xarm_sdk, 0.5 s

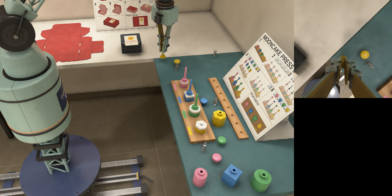R 675 262 886, 0 0 -100, 61 -79 0, 8. Base. Camera 417 -946 1627, 10 73 -67, 99 -14 0
arm.set_servo_cartesian([674.7, 261.9, 886.3, 179.9, -0.2, 37.7])
arm.set_gripper_position(37)
base.move(0.0, 0.0, 0.0)

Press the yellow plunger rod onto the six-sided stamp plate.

arm.set_servo_cartesian([646.0, 148.2, 913.2, 180.1, 0.1, 37.6])
arm.set_gripper_position(0)
base.move(-0.2, 0.1, 0.0)
